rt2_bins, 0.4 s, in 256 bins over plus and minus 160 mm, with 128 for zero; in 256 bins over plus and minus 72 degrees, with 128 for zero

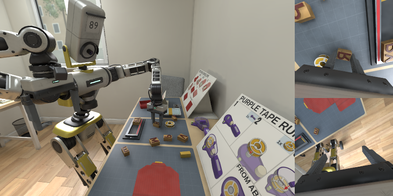R 263 -309 261, 0 0 -100, 0 -100 0, 110. L 405 140 24, 0 0 -100, -98 22 0, 41. Base. Camera 658 -536 437, -39 86 -33, 91 40 -4

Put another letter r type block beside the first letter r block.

0 128 128 128 128 128 128 0 121 124 156 128 128 132 186 128 128 128
